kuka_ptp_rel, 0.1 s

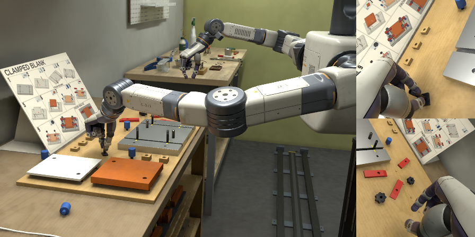R joints 73 92 -62 104 98 -63 -9, 482 -468 176, 0 0 -100, 94 34 0, 7, tips 15 31 125, 15 62 126, 6 43 74, -10 40 66, -21 40 59. L joints 77 14 -74 49 84 -52 -18, 741 33 44, 4 -4 -100, -67 74 -5, 0, tips 15 -38 124, 16 -57 125, 6 -44 66, -10 -41 58, -21 -40 53. Torso joints 666. Base. Camera 493 1222 494, 2 -96 -29, -100 -3 3

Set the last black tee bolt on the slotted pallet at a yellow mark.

L: PTP_REL {A1 0.63, A2 0.18, A3 0.21, A4 0.47, A5 -0.04, A6 -0.73, A7 0.48}
